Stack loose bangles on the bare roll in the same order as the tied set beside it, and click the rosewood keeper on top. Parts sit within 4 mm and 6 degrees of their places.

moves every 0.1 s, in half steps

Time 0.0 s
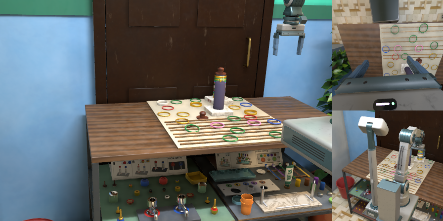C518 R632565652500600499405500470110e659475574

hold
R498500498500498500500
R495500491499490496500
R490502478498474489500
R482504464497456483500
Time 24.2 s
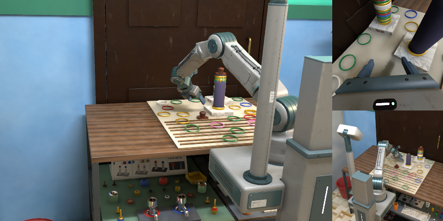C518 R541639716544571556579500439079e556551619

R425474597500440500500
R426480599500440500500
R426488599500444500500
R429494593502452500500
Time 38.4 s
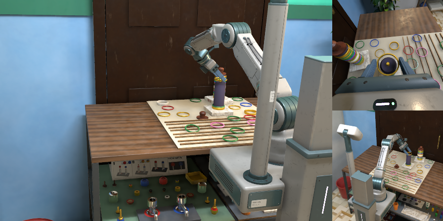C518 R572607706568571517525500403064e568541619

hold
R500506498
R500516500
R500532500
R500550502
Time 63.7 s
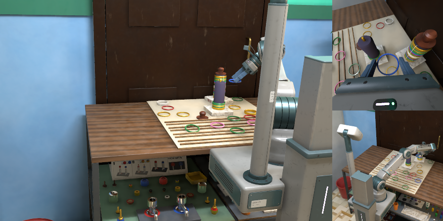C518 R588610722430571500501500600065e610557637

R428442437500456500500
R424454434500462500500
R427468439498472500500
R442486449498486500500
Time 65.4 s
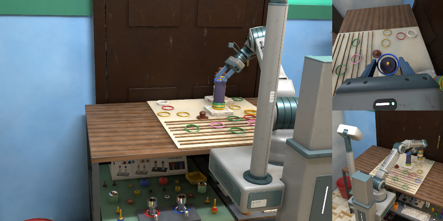C518 R568607705431571483476500597065e597545630

R500516500
R500538500
R500558500
R500578502
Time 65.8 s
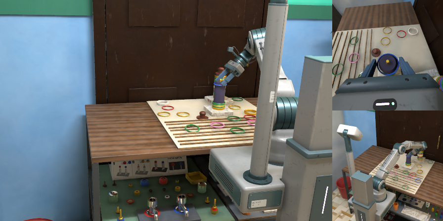C518 R568614705431571483476500597065e597547631

R502586502
R502584500
R500572500e493532517
R500552500e492526513
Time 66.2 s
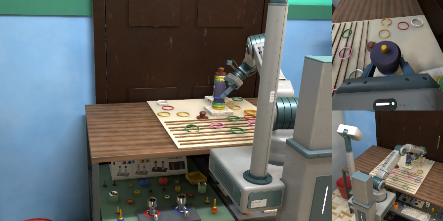C518 R569630705431571483476500597065e597554635

R500532500
R500514500
hold
R500500500
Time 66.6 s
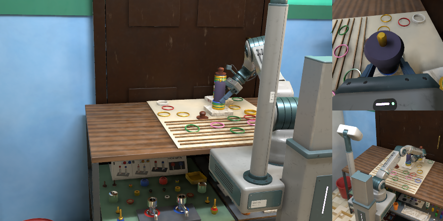C518 R568635705431571483476500597065e596556636

hold
hold
R500500500500500500515
hold
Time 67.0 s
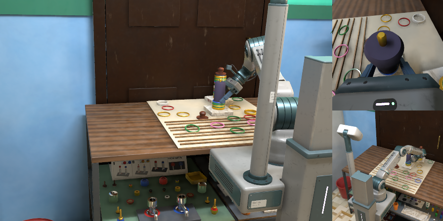C518 R569635705431571483476500597078e596556636

hold
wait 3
R516500503500498500500
R536498502500494500500
R566496491500488500500
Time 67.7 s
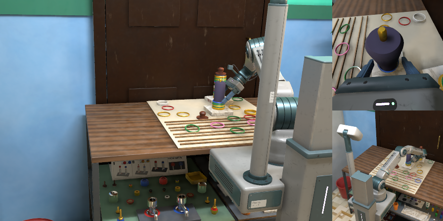C518 R572635706432571482474500597080e598557637

R584492472500482500500
R592492447500476500500
R589492430500472500500
R583496419498472500500
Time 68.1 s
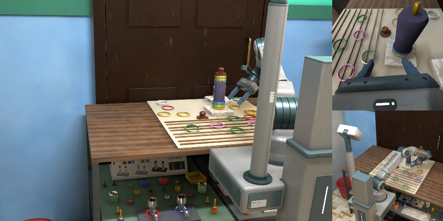C518 R590633696435571472459499591080e605555636

R579502420498472500500
R568512433500478500500
R553518448500484500500
R534518469
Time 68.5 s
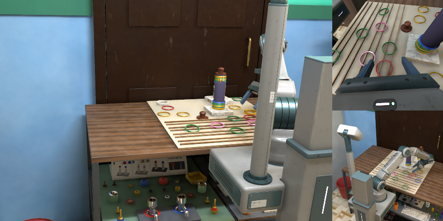C518 R604635682440570462446499584080e610550633

R516514487498496498500
R507512495
R500510498
R500506500
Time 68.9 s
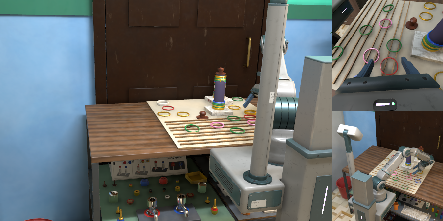C518 R606638680442571460444500583080e611551633

hold
R500502500
hold
hold
